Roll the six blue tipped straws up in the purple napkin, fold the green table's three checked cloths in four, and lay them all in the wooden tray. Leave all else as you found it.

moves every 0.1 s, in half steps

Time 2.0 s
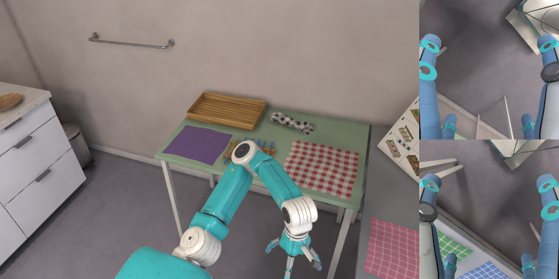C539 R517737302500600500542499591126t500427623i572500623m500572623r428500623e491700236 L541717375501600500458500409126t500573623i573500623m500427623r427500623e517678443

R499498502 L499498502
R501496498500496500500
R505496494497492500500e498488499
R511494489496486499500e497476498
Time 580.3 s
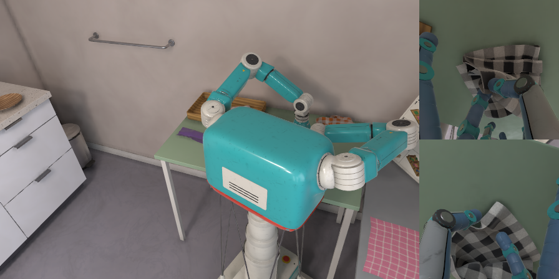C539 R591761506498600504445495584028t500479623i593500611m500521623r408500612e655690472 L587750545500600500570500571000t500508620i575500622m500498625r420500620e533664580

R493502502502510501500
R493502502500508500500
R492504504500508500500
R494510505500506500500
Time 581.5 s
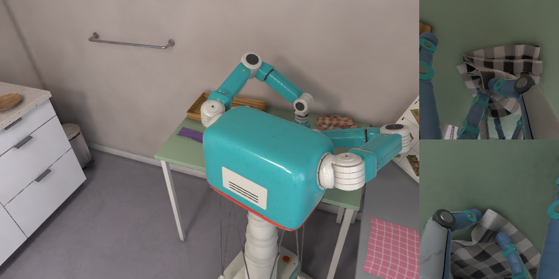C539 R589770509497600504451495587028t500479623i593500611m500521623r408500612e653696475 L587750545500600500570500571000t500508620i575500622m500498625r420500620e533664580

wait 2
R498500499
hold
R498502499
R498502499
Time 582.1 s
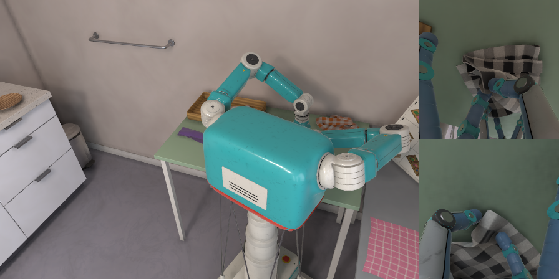C539 R589770509497600504451495587028t500479623i593500611m500521623r408500612e652697475 L587750545500600500570500571000t500508620i575500622m500498625r419500620e533664580

R498502499
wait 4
Rt500505500m500495500
R497500500
R498500503t500505500m500495500
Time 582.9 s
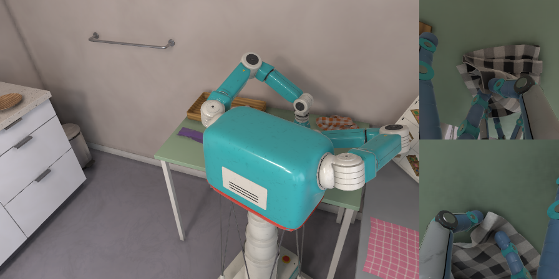C539 R589771509497600504451495587022t500483623i593500611m500518623r408500612e652697475 L587750545500600500570500571000t500508620i575500622m500498625r419500620e533664580

R496500505t500505500m500495500
R498500503t500505500m500496500
R498502503t500505500m500496500
R498502503t500505500m500496500
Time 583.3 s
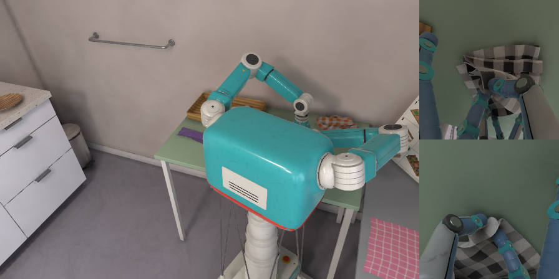C539 R588771510497600504451495587010t500489623i593500611m500512623r408500612e652697476 L587750545500600500570500571000t500508620i575500622m500498625r419500620e533664580

R499500502t500505500m500496501
Rt500505500m500496501
Rt500506499m500495500
Rt500507499
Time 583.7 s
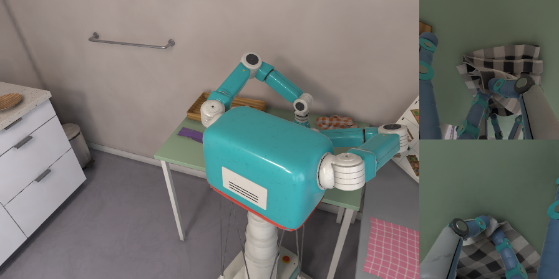C539 R588770510497600505451495587004t500492624i593500611m500509624r408500612e651697476 L587750545500600500570500571000t500508620i575500622m500498625r419500620e533664580

Rt500504498i503500498m500496498
R501504498500502500500t500517489i501500499m500477485r498500498
R501502498t500528477i498500501m500463467r501500500
Rt500533469i495500504m500458454r503500502
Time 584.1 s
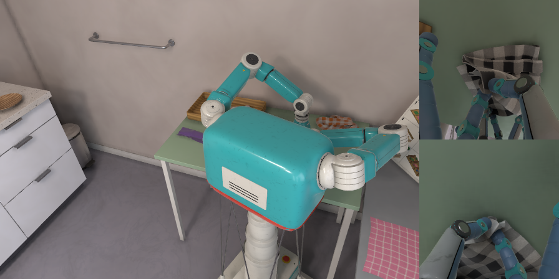C539 R588770510497600505452494588000t500495623i594500611m500508623r409500613e652697476 L587750545500600500570500571000t500508620i575500622m500498625r419500620e533664580

Rt500532470i495500504r503500502
Ri495500504m500459455r502500502
Ri494500504
Ri494500504m500459456r501500500
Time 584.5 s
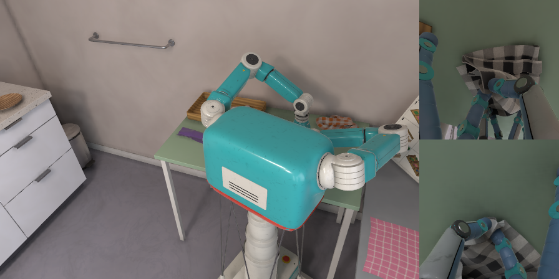C539 R588770510497600505452494588000t500495623i588500615m500508623r414500617e652697476 L587750545500600500570500571000t500508620i575500622m500498625r419500620e533664580

Ri494500504r501500500
R501498496498498499500i494500503r502500501 L498496499
R502492494498494499500i495500503r505500503 L498494499
R505484494498490499500i496500502r506500503 L498490499
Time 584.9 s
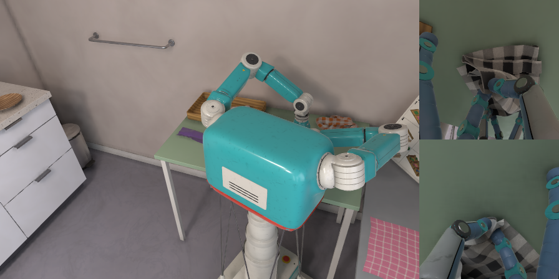C539 R588770510497600504450495587000t500495623i580500620m500508623r417500618e652697476 L587749545500600500570500571000t500508620i575500622m500498625r419500620e533663580

R506474492498486499500i496500502 L498488499500498500500
R506466489498482496500i498500501r503500502 L496486499
R506462489498480496500i498500501r504500502 L496484499
R509462489497478498500r503500501 L496484499498498499500e497488498
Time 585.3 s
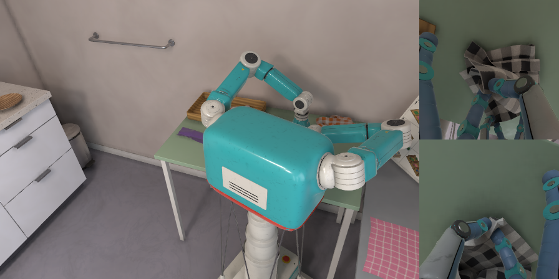C539 R590763508499600503439497579000t500495623i577500621m500508623r422500621e653691475 L587747545500600500570500572000t500508620i575500622m500498625r419500620e532662581

R510464487497478498500r501500500 L498484499
R512466491497478498500i499500500r501500500 L497486500500498500500
R514470495497478498500 L497486500500496500500
R517474498498476499500i499500500 L497484500500496500500
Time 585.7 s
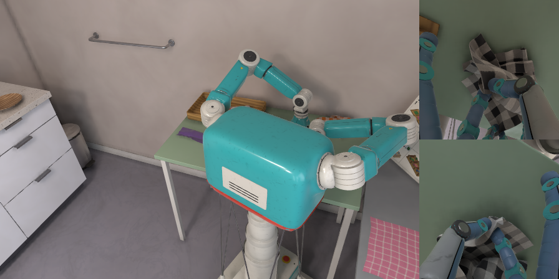C539 R593757506500600500427500568000t500495623i576500622m500508623r425500622e655685473 L586744546500600500568500573000t500508620i575500622m500498625r419500620e530660581

R520478498500476500500 L497484500500496500500
R521480499500478500500 L497486500500496500500
R520482500500478500500 L497488500500496500500
R522482502500478500500 L499486502
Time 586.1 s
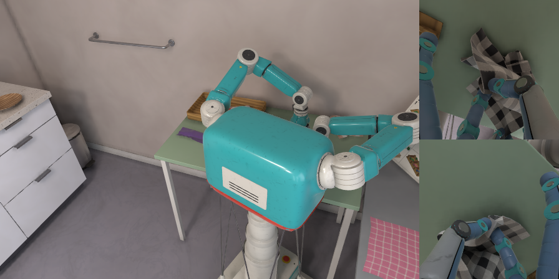C539 R597753506500600500416500554000t500495623i575500622m500508623r425500622e657681469 L586742546500600500565500576000t500508620i575500622m500498625r419500620e529658581

R523480500500478500500 L499486502500498500500
R520480500500478500500 L499486502500496500500
R520480500500478500500 L497486500500496500500
R522482502500478500500 L497486500500496500500
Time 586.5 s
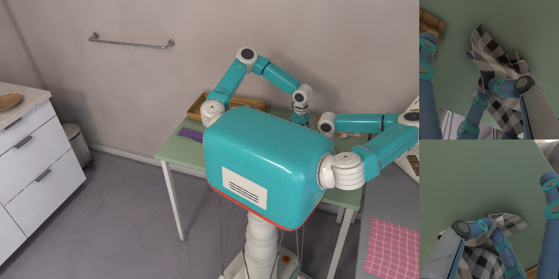C539 R602749506500600500408500539000t500495623i575500622m500508623r425500622e659678465 L586739547500600500564500577000t500508620i575500622m500498625r419500620e528657581

R523482500500478500500 L497486500500496500500
R521480499500478500500 L499486502500496500500
R520480500500476500500 L499486502500496500500
R522480502500476500500 L499486502502496501500
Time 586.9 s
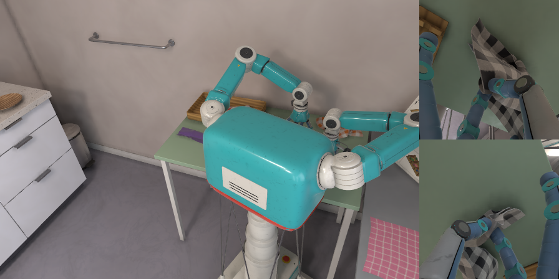C539 R607745506500600500402500522000t500495623i575500622m500508623r425500622e661675461 L586737547500600499561500579000t500508620i575500622m500498625r418500620e527656581

R520480500500478500500 L497486500502496501500
R520480500500478500500 L497486500500496500500
R520482500500478500500 L497486500
R522482502501478498500 L499486502500496500500
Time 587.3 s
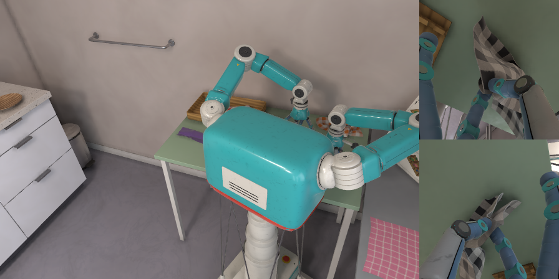C539 R611742507500600500400500507000t500495623i575500622m500508623r425500622e663673457 L585734548500600500559500581000t500508620i575500622m500498625r418500620e526654581

R523480500501478498500 L499486502500496500500
R521480499500478500500 L499486502500496500500
R520480500500478500500 L497486500500496500500
R520482500500478500500e504486485 L497486500500496500500e495488496
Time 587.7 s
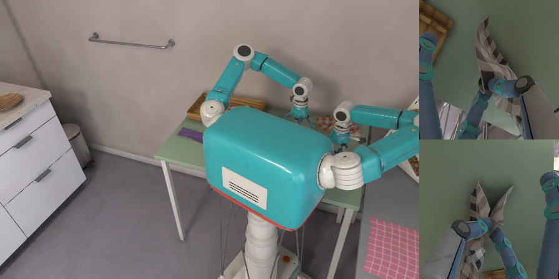C539 R617738507500600501401500488000t500495623i575500622m500508623r425500622e664671453 L585732548500600500556500583000t500508620i575500622m500498625r418500619e525653581

R522482502500478500500 L496486502
R519480505500478500500 L498488503500498500500
R521482509500478500500 L499488502500496500500
R520484513500476500500 L500488503500496500500
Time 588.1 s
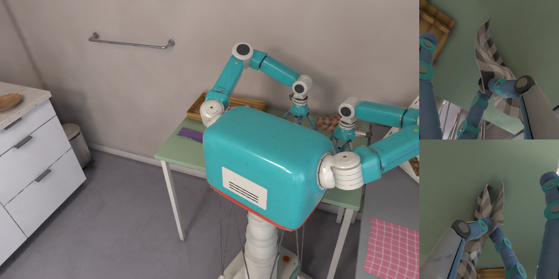C539 R622734508500600501404500471000t500495623i575500622m500508623r425500622e665669450 L585729549500600500554500584000t500508620i575500622m500498625r418500619e524651581

R519484515500476500500 L500488503500496500500
R519482515500478500500 L498488503500496500500
R518482516500478500500 L498488503500496500500
R518484516500478500500 L499488504500496500500
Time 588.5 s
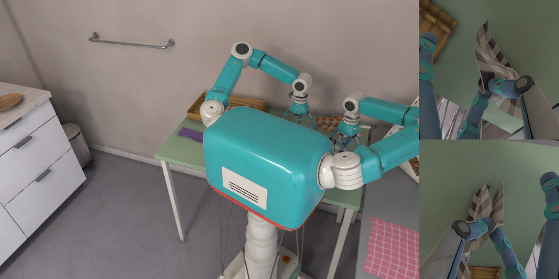C539 R626731512500600500411500455000t500495623i575500622m500508623r425500622e664669450 L585727550500600500552500585000t500508620i575500622m500498625r418500619e524650581

R519484518500478500500 L499488504500496500500
R519484518501476498500 L499488504500496500500
R519484518501476498500 L500488503500496500500
R521484516500478500500 L499488502
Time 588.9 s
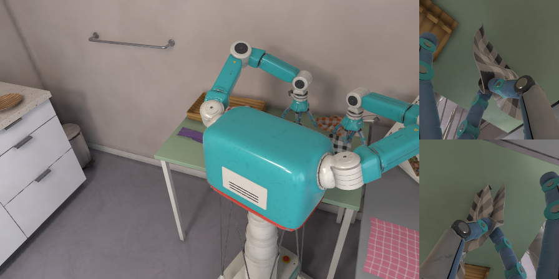C539 R631728516500600501420500439000t500495623i575500622m500508623r425500622e664669451 L585725551500600500549500587000t500508620i575500622m500498625r418500619e523650581

R519484515500478500500 L498488503500496500500
R518482516500478500500 L499488504
R519482518500478500500 L500488503500496500500
R519484518500478500500 L500488503t500473478
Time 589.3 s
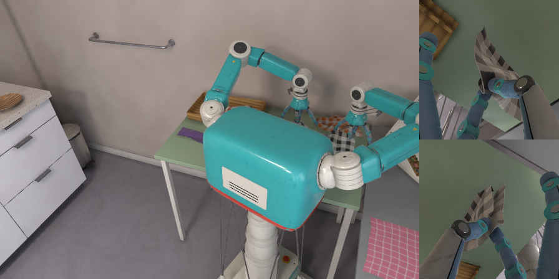C539 R636725520500600500432500427000t500495623i575500622m500508623r425500622e664669452 L585723552500600500547500588000t500508620i575500622m500498625r418500619e522649581

R518484516500478500500 L499488504501496498500
R519484515501476498500e496492505 L498488503
R521482516501478498500 L498488503500496500500
R519482515500480500500 L499488502
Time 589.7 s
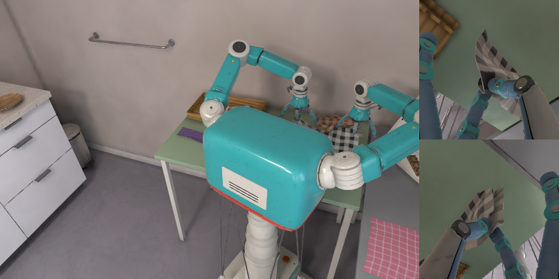C539 R640722523500600500444500417000t500495623i575500622m500507623r425500622e663668454 L585721553500600500545500589000t500508620i575500622m500498625r417500619e521648581

R516486515500480500500 L500490503500496500500
R513488513500482500500 L500492503
R508490509500488500500 L499492502
R505492504500494500500
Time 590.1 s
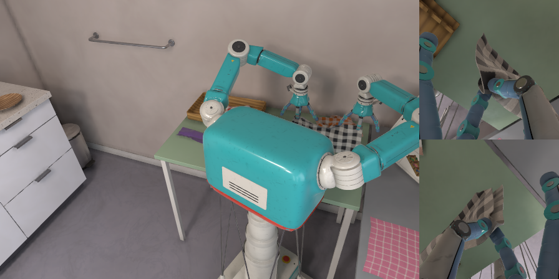C539 R643720527500600500457500410000t500495623i575500622m500507623r425500622e662668456 L586720554500600500543500590000t500508620i575500622m500498625r417500619e520648581

hold
hold
hold
hold
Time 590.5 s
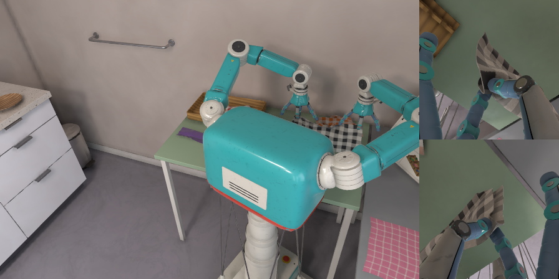C539 R644719527500600500457500410000t500495623i575500622m500507623r425500622e662668456 L586720554500600500543500590000t500508620i575500622m500498625r417500619e520648581

hold
hold
hold
hold
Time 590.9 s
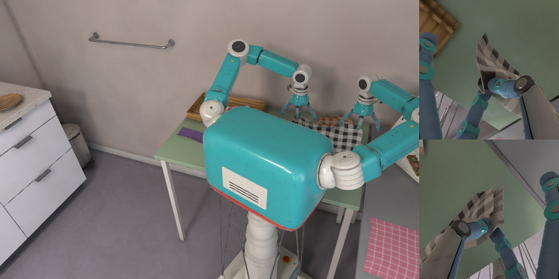C539 R644719527500600500457500410000t500495623i575500622m500507623r425500622e662668456 L586720554500600500543500590000t500508620i575500622m500498625r417500619e520648581

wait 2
R500500503 L499502502
R504506505500498500500 L499506507500498500500
R505512509 L500512513e502504501
R507516513 L501516516
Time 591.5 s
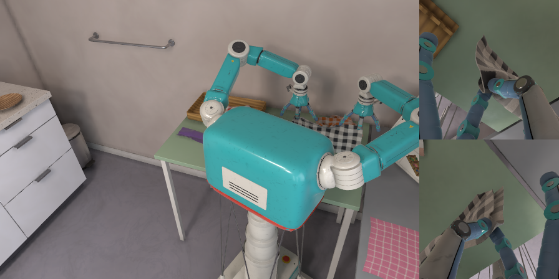C539 R645721528500600500458500409000t500495623i575500622m500507623r425500622e662669457 L586722556500600500542500591000t500508620i575500622m500498625r417500619e520648581

R509520515501500498500 L502520517
R509522515 L502524517
R505524509 L501524511
R502526501 L499524504
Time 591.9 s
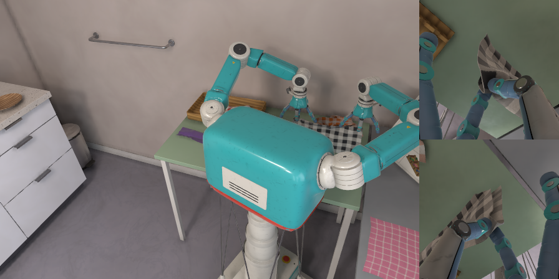C539 R647727531500600500458500409000t500495623i575500622m500507623r425500622e661672460 L586727559500600500542500591000t500508620i575500622m500498625r417500619e521652583

R498526493503500500500 L494526495
R494526488 L491528488503500500500
R492524481504500498500 L492524481
R490518477 L490518477504500498500e511496493
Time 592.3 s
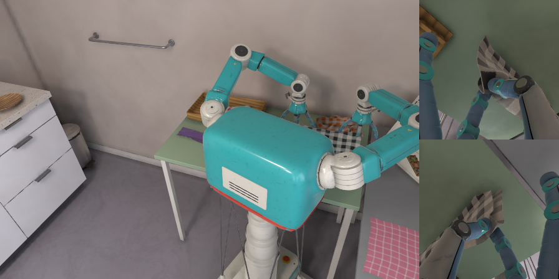C539 R646733529501600502458502409000t500495623i575500622m500507623r425500622e663675457 L585733557500600501542499591000t500508620i575500622m500498625r417500619e522654583

R488512473503500500500 L487512475
R485510471504500498500e510496475 L486508472504500498500
R483508469 L486510469
R486508469503500500500 L484510468504500498500
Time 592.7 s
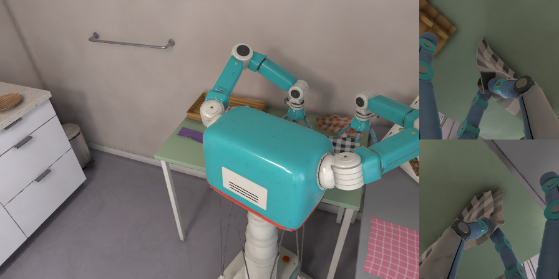C539 R644736524502600504458505409000t500495623i575500622m500507623r425500622e665675452 L583736553501600504542496591000t500508620i575500622m500498625r417500619e524653582

R486510469504500498500 L484510468
R486510469504500498500 L486510469504500498500
R486512472503500500500 L486512472
R488516473504498498500 L488514473504500498500
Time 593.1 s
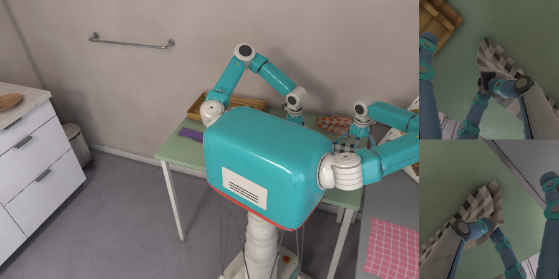C539 R641738518503600507458507410000t500495623i575500622m500507623r425500622e667676447 L580739546503600506542493590000t500508620i575500622m500498625r417500619e526652580

R488518473504500498500 L487518475504500498500
R488518473504500498500 L488518473504500498500e522498484
R488518473504500498500 L487518475
R487518475504500498500 L487518475504500498500
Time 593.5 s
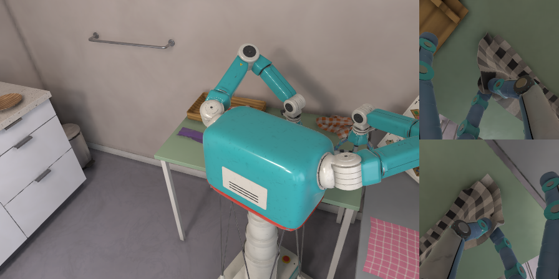C539 R638743512505599510458511410000t500495623i575500622m500507623r425500622e668677442 L577744540504599509542490590000t500508620i575500622m500498625r417500619e530652577

R487520475 L487520475504500498500
R488520476504500498500 L490520474504500498500
R490520474504500498500 L488520476504500498500
R488520473504500498500 L488522476504500498500
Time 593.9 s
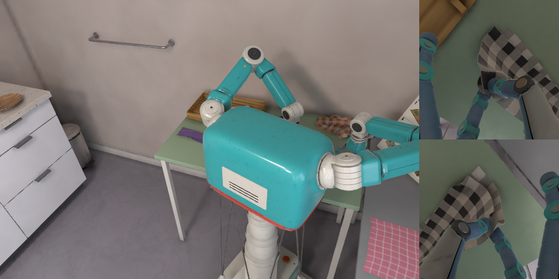C539 R635749507506599513458514410000t500495623i575500622m500507623r425500622e669680439 L575749535506599513542486590000t500508620i575500622m500498625r417500619e535654574

R488520476504500498500 L488522476504500498500
R490522477504500498500 L490522477504500498500
R489524479504500498500 L489524479506500499500
R490524480504500498500 L489524481506500499500
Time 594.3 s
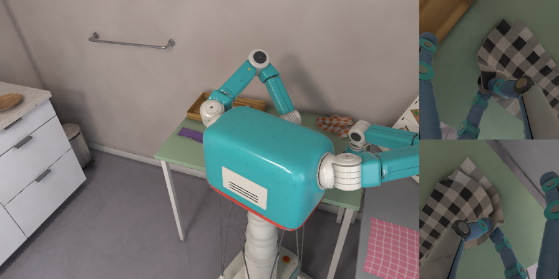C539 R634753502507599516458517411000t500495623i575500622m500507623r425500622e669683435 L573754531507599515542483589000t500508620i575500622m500498625r417500619e541657571

R492526481506500499500 L491524483504500498500
R491528483506498499500 L492526484504500498500
R492526484504498498500 L492528484504500498500
R492526484504500498500 L494528485504498498500
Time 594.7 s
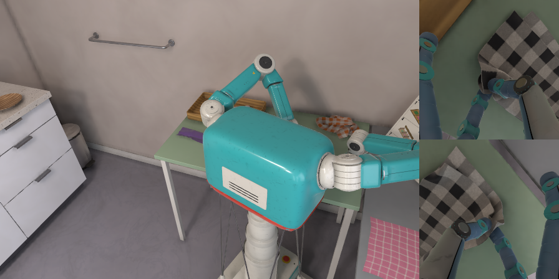C539 R631760498508598519459521411000t500495623i575500622m500507622r425500622e669687433 L571761527508598519541479589000t500507620i575500622m500498625r417500619e546662568

R493526487504500498500 L494526485504500498500e523518480
R494522488504500498500 L494522488504500498500
R496516489 L495516491
R496510492501500498500 L496510492501500498500
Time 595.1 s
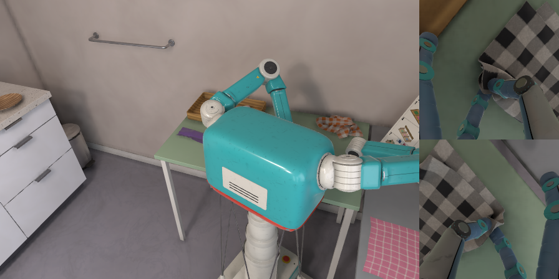C539 R630766496510597522459524412000t500495623i575500622m500507622r425500622e669691431 L570766524509597521541477588000t500507620i575500622m500498625r417500619e550665564

L496504495
hold
R498498499
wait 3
R500498497
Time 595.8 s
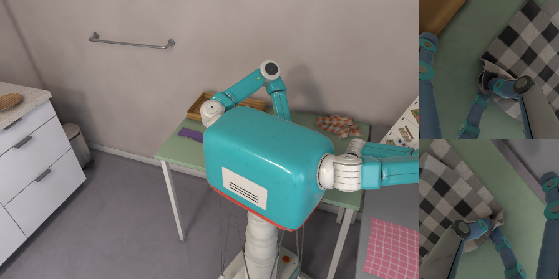C539 R630766495510597522459524412000t500495623i575500622m500507622r425500622e669692431 L569767524510597522541476588000t500507620i575500622m500498625r417500619e550666564

R498498496 L498498496
R498498493497500500500 L498498493499500502500
R496498492496500502500 L496498492496500502500
R496498492496500502500 L495498491496500502500
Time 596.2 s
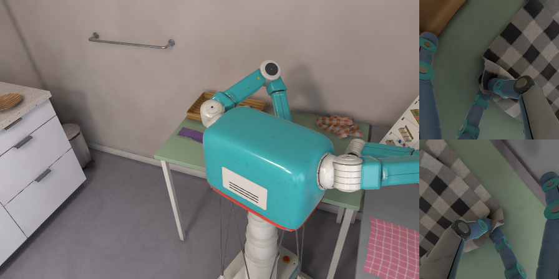C539 R630767494509597521459523412000t500495623i575500622m500507622r425500622e669692431 L569767523509597520541478588000t500507620i575500622m500498625r417500619e550666564

R496498492496500502500 L493498489496500502500
R497498490496500502500 L493498489494500501500
R497498490496502502500 L495498491494500501500t500477483i499500501m500540460r499500499
R495498491494500501500 L495498491496500502500t500482489i496500502m500534471r501500500
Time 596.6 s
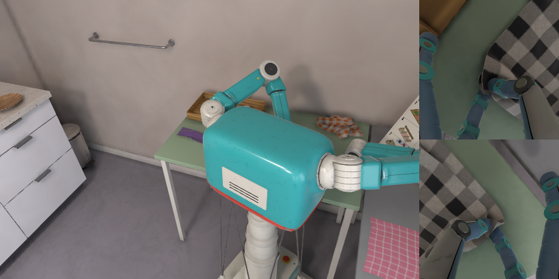C539 R629767493508598518459520411000t500495623i575500622m500507622r425500622e669691431 L568767521508598517541481589000t500508620i575500622m500498625r417500619e550667565

R495498491494500501500e499494507 L495498491496500502500t500485491i497500501m500530476r499500500
R496498492496500502500e500492503 L495498491496500502500t500482488i499500500m500535470r497500498
R496498495498500503500 L493498492496500502500t500479485m500538464
R498498493496500502500 L495498494t500484489m500532473r499500499
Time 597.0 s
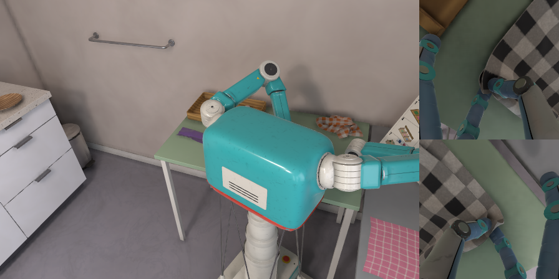C539 R628767491506599514458516410000t500495623i575500622m500507623r425500622e669690431 L567767519506599514542485590000t500507621i573500623m500497625r418500619e550667565

L498498496497500500500t500488493m500527480r502500501
R497498498 Lt500487492m500528479
Li501500500m500529478r503500501
Lt500486491m500530477r502500501
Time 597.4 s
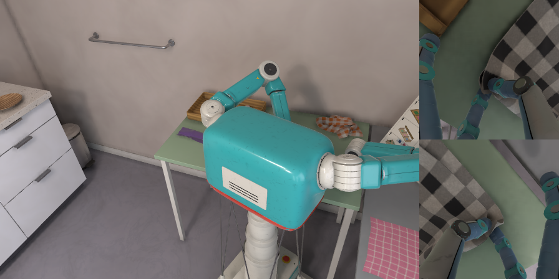C539 R628767490506599513458514410000t500495623i575500622m500507623r425500622e669690432 L566767518506599513542486590000t500508621i574500622m500497625r420500620e549668565

Lt500485490m500531475r502500501
Li501500500r502500501
Rt500524479i505500498m500467469r495500498 Lt500490493i505500497m500522482r498500499
Rt500503493i514500492m500490490r486500492 Lt500503499i512500494m500501494r490500494
Rt500486499m500512500 Lt500513502i516500490m500484498r489500493
Rt500483501i514500491m500517502r486500491 Lt500516504i515500490m500481499r486500489
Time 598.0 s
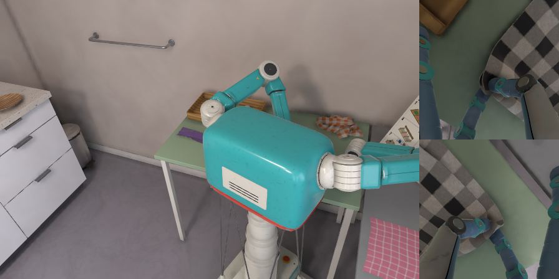C539 R628767490506599513458514410002t500491620i586500616m500507620r415500617e669690432 L566767518506599513542486590004t500511620i587500616m500494622r414500617e549668565

Rt500483502i511500492m500519503r489500492 Lt500513503i509500492m500481500r491500493
Rt500493501m500509502 Lt500505501i507500494m500490500r493500494
Rt500499500 Li503500497m500497500
Li503500497
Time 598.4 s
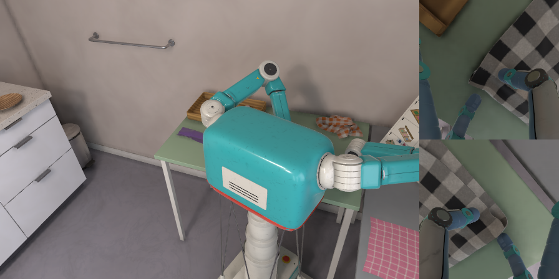C539 R628767490506599513458514410033t500477623i596500609m500523623r405500610e669690431 L566767518506599513542486590033t500523623i593500611m500477623r404500609e549668565

Rr498500498 Lt500499500i503500497
Li502500498
hold
hold
Li504500496
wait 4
R500486497499502502500 L498488496
R498474496496504502500 L499476494496498502500
